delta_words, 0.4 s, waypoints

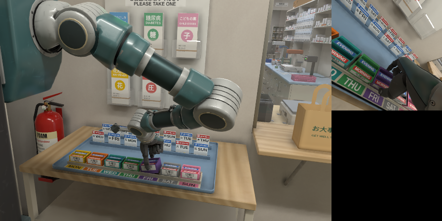R -46 473 893, 10 100 -1, 21 -1 98, 35, tips 15 12 124, 15 79 125, 6 45 62, -10 43 56, -22 41 51. Base. Camera 527, 1 28 96, 100 -3 0

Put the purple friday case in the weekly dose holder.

R right 6 down 8 near 1 tipaway 1 tipleft 6 close 15t501519497i502483497m500500500r500500500l501499501 B500500500
